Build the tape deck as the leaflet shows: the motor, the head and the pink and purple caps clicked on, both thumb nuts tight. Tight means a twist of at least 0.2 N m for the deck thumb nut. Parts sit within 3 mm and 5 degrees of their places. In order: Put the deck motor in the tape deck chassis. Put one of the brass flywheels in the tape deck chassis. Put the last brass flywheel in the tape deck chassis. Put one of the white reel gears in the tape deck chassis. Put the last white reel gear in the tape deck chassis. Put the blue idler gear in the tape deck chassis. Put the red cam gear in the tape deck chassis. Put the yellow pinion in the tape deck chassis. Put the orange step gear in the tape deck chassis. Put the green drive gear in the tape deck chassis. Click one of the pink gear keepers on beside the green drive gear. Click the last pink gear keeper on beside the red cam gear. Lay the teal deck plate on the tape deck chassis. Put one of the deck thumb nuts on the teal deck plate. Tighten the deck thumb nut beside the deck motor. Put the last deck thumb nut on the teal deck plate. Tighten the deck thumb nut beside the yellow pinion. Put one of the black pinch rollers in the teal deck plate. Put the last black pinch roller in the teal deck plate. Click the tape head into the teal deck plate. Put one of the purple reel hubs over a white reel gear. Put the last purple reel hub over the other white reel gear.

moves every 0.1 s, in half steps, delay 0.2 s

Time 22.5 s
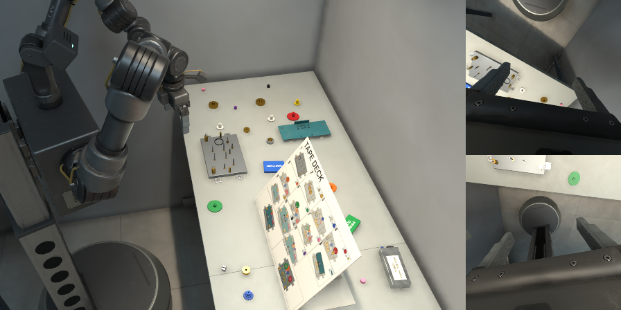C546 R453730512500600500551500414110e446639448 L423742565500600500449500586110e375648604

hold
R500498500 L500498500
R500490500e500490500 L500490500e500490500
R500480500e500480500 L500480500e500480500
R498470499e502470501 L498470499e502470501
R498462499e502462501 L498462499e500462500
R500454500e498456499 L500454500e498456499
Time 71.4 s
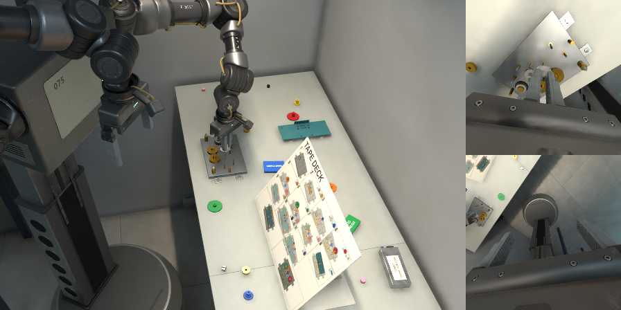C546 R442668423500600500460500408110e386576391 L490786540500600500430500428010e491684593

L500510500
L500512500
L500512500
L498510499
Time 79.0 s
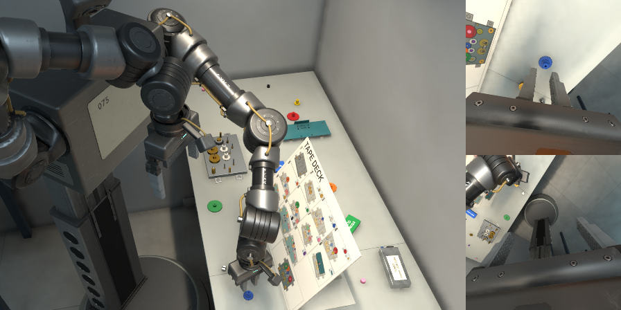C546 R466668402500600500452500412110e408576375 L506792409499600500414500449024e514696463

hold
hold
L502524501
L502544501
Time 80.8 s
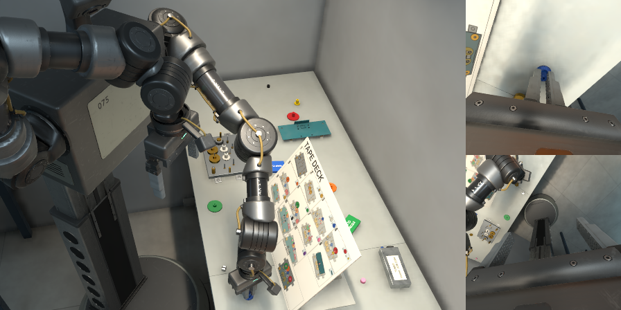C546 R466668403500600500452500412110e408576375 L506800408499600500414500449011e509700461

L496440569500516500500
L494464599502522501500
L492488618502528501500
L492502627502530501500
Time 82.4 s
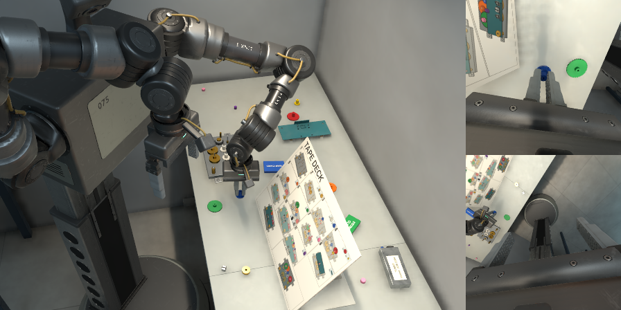C546 R466668403500600500452500412110e408576375 L501787495500600500400500497011e537692541

L486494622500490500500
L482494620500488500500
L478496620500488500500
L475498608500490500500
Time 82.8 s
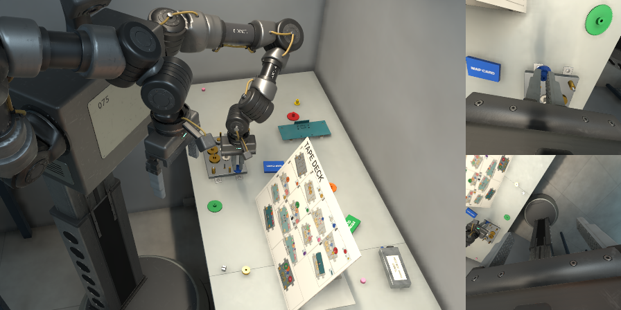C546 R466668403500600500452500412110e408576375 L498785521500600500401500490011e526686573

L476500591500490500500
L483502563500492500500
L488502539
L495500515
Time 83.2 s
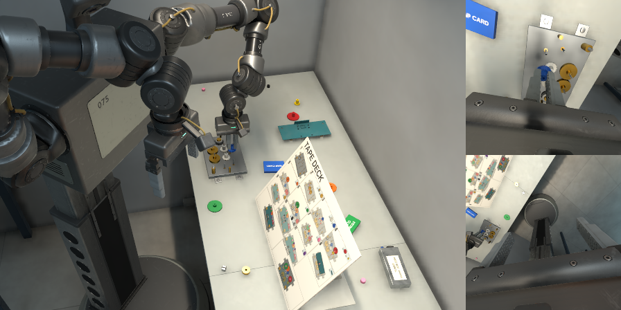C546 R466668403500600500452500412110e408576375 L494785541500600500402500482011e513680591

hold
hold
hold
L500502500
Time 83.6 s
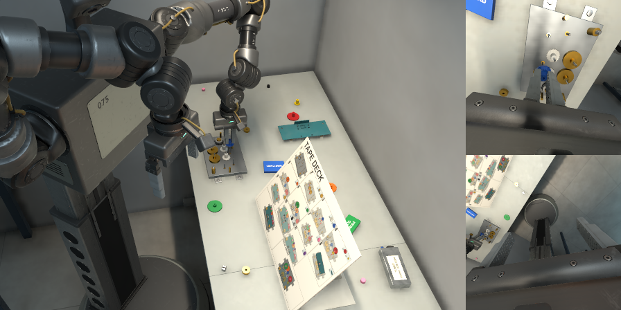C546 R466668403500600500452500412110e408576375 L493785546500600500402500481011e508677596

L500506500
L500514500
L500518500
L500522500
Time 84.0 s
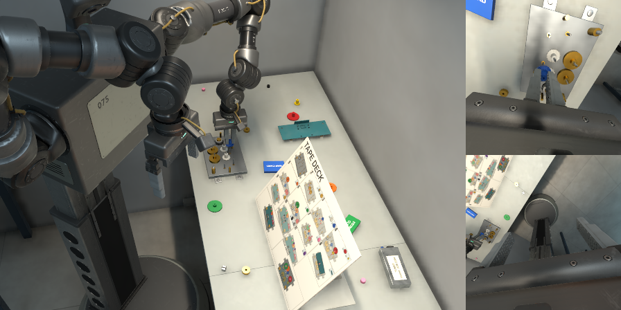C546 R466668403500600500452500412110e408576375 L493786546500600500402500481011e509678596

L500522500
L500516500
L498510499
L498508499
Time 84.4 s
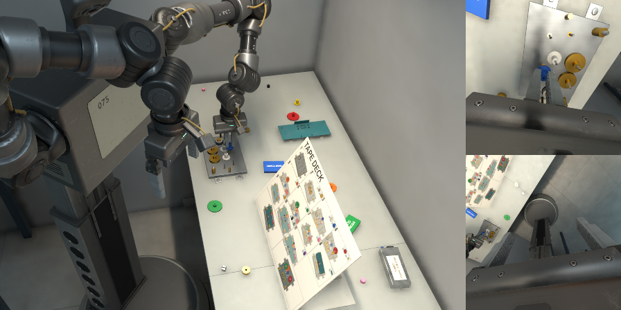C546 R466668403500600500452500412110e408576375 L493790546500600500402500481011e509680594

L500506500
L500504500
hold
hold
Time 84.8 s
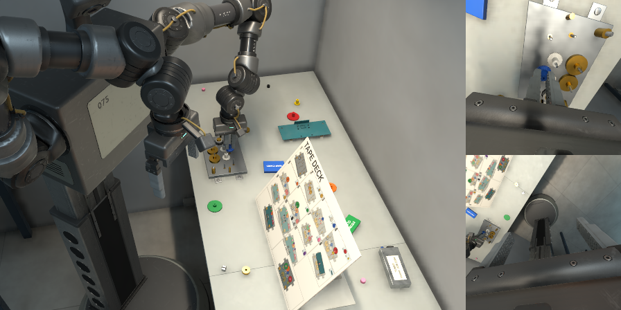C546 R466668403500600500452500412110e408576375 L493792546500600500402500481011e510681594

hold
L498514499
L498528499
L500526500
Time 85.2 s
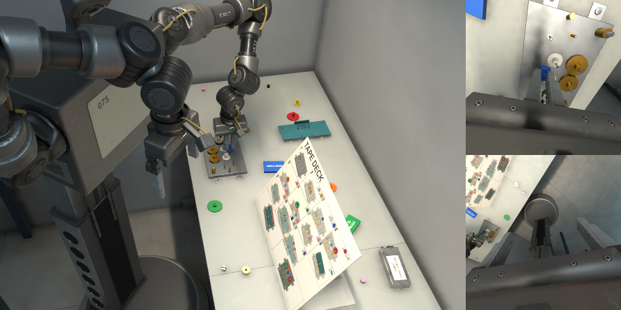C546 R466668403500600500452500412110e408576375 L493793546500600500402500481011e510681594

L500516500
hold
L497502501500500500510
L497502501500500500508
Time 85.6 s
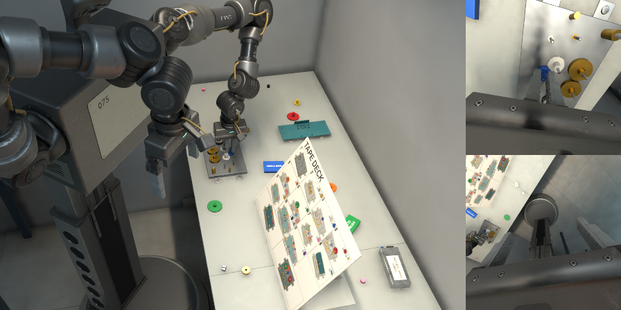C546 R466668403500600500452500412110e408576375 L493797546500600500402500481011e511684592

hold
L500500500
hold
hold
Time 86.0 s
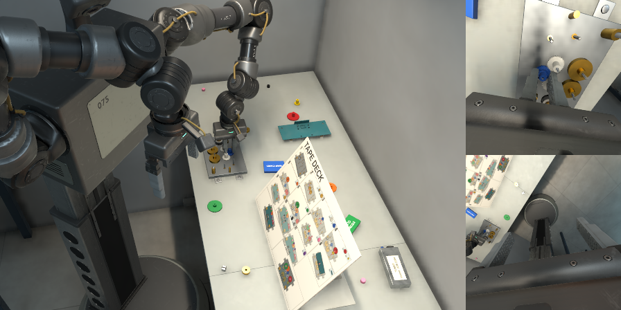C546 R466668403500600500452500412110e408576375 L493797546500600500402500481019e511685592

hold
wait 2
L500476500
L503448504500498500505
L521432517500494500500
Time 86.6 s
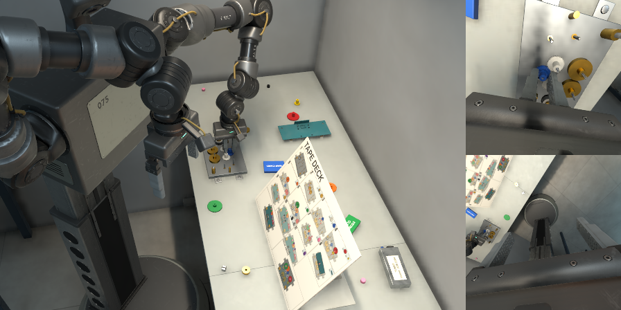C546 R466668403500600500452500412110e408576375 L493797546500600500402500481019e511684592

L540434537500490500500
L565462558500484500500
L584494576502480501500
L592514582502480501500
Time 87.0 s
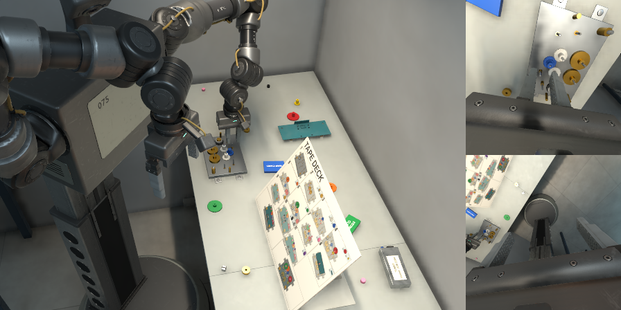C546 R466668403500600500452500412110e408576375 L497785550500600500403500477024e505675599

L593516580500480500500
L593516580500478500500
L592514582500478500500
L591514579501478498500
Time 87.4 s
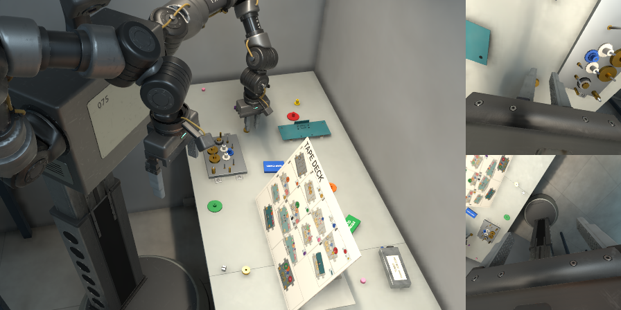C546 R466668403500600500452500412110e408576375 L515786566500600500407500463024e499669604

L590514581501478498500
L593516580501478498500
L591514579501478498500e538520472
L583512571501482498500
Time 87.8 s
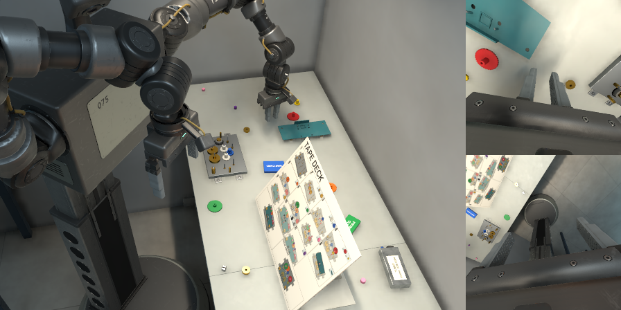C546 R466668403500600500452500412110e408576375 L534789583499600500414499449024e502670602

L572508559501484498500
L546508542502488501500
L528504525
L512502512503498499500
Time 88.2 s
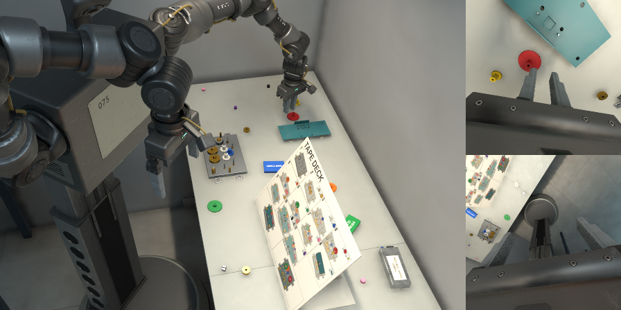C546 R467668403500600500452500412110e408576375 L553792599500600499423499436024e511676594

hold
hold
hold
L501522498
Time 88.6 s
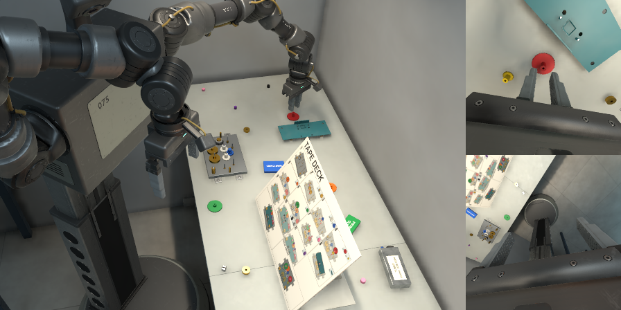C546 R466668403500600500452500412110e408576375 L556792601500600500424500435024e512677593

L503542499
L501544498
L502530501
L500514500
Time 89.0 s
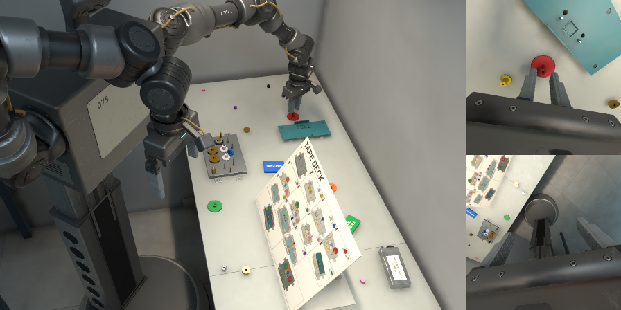C546 R466668403500600500452500412110e408576375 L556796601500600500424500435024e514681590

hold
hold
L500498500500500500476
hold
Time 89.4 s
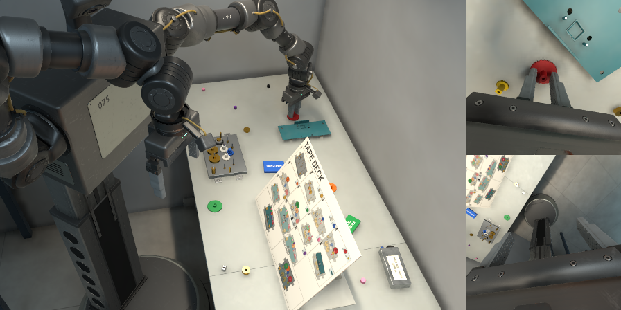C546 R466668403500600500452500412110e408576375 L556801601500600500424500435024e515684588

hold
hold
hold
hold
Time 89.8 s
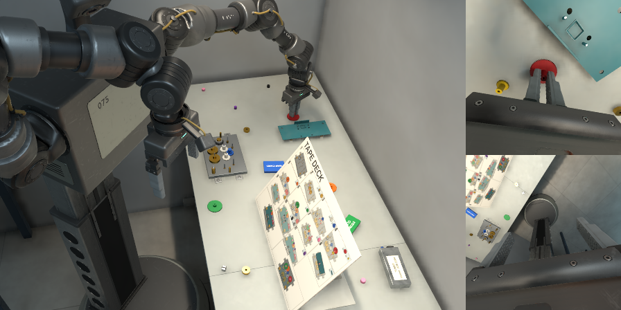C546 R466668403500600500452500412110e408576375 L556800601500600500424500435011e515684588

L500472500
L495446496
L474434472
L450440443
L432460421
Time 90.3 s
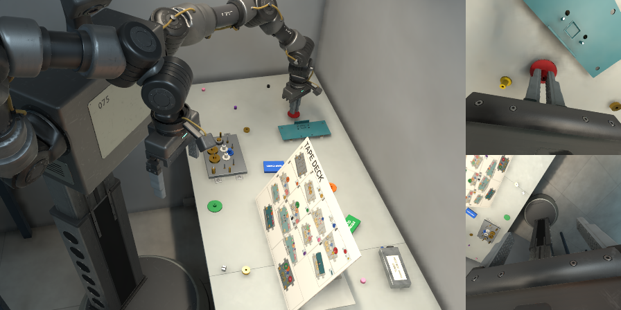C546 R467668403500600500452500412110e408576375 L556795601500600500424500435011e513679591

L421482406
L415496399
L417500400
L416500402
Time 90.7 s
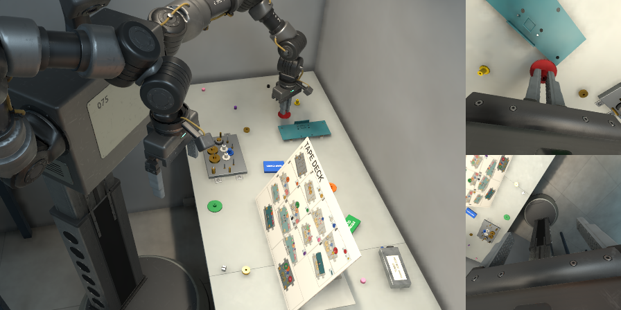C546 R466668403500600500452500412110e408576375 L541786583500600501424501435011e503670601

L414498401
L414498401
L416498402500498500500e532520475
L414498401e544526464
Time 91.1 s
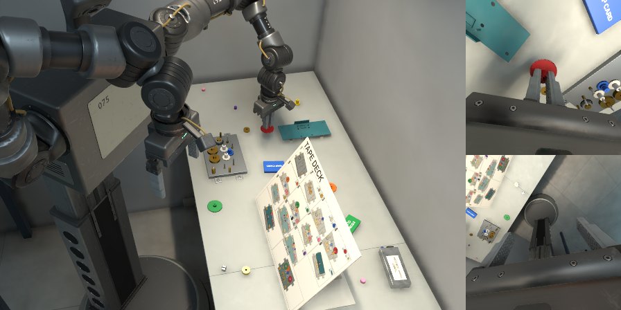C546 R467668403500600500452500412110e408576375 L525786565500600501424500435011e503671601

L420498404e552536452
L425498411499500502500e555542442
L434498424e552542438
L453498446
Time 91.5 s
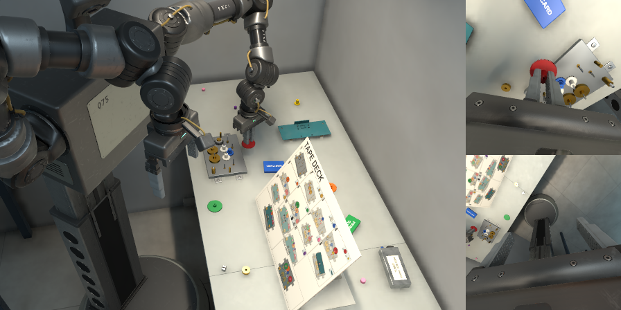C546 R466668403500600500452500412110e408577375 L505786542500600501425501434011e514679590

L471500468
L487500485
hold
hold
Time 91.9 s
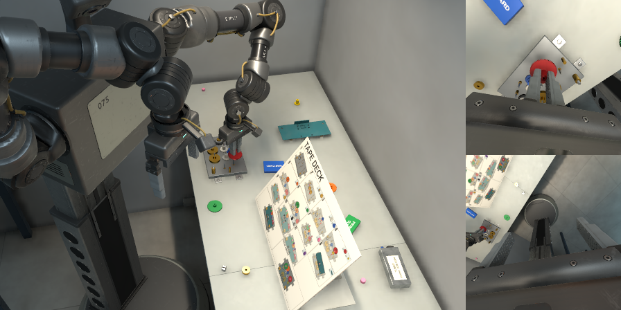C546 R466668403500600500452500412110e408576375 L497785533500600500425500434011e520684583

L500500500
hold
L498502499
L497506501
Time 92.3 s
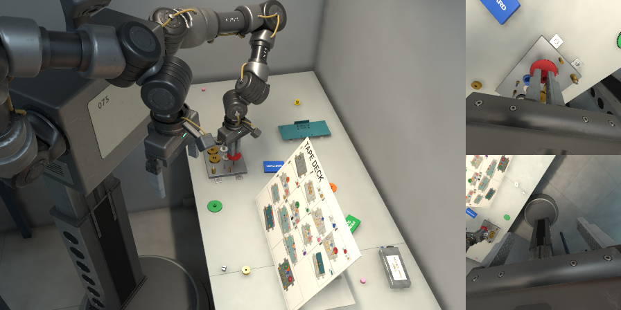C546 R466668403500600500452500412110e408576375 L496785532500600500425500434011e521684582

L499514502
L499520502
L500518500
L500512500
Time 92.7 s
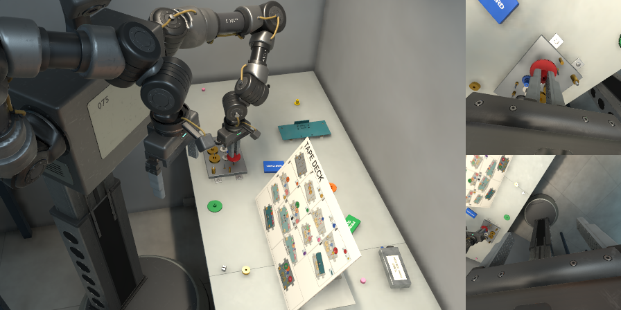C546 R466668403500600500452500412110e408576375 L496788532500600500425500434011e520686581

L500508500
L500506500
hold
hold
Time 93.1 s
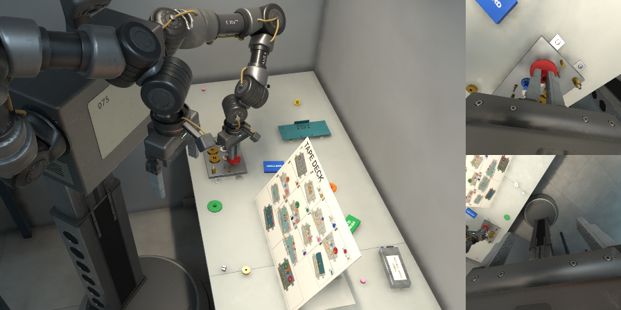C546 R466668403500600500452500412110e408576375 L496790532500600500425500434011e520687581

hold
L500510500
L500522500
L500528500
L500526500
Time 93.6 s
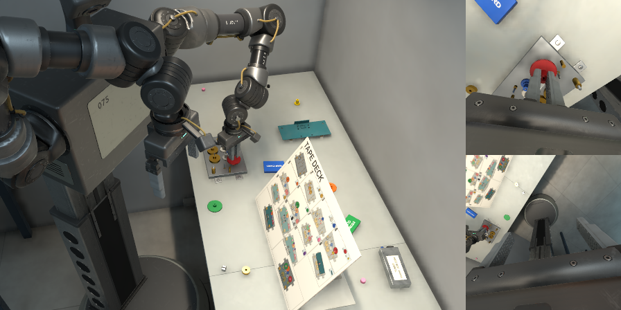C546 R466668403500600500452500412110e408576375 L496792532500600500425500434011e520688581

L500520500
L500514500
hold
L500504500500500500510
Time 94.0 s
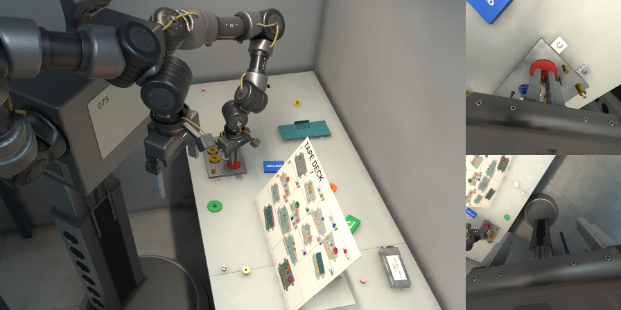C546 R466668403500600500452500412110e408576375 L496797532500600500425500434011e520691580

L500504500500500500508
hold
L500500500
hold
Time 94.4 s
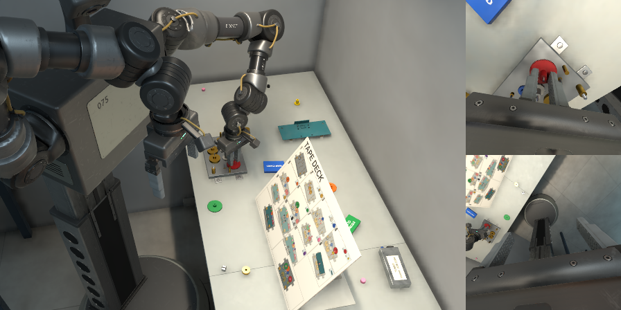C546 R466668403500600500452500412110e408576375 L496797532500600500425500434021e520691580

hold
hold
hold
hold
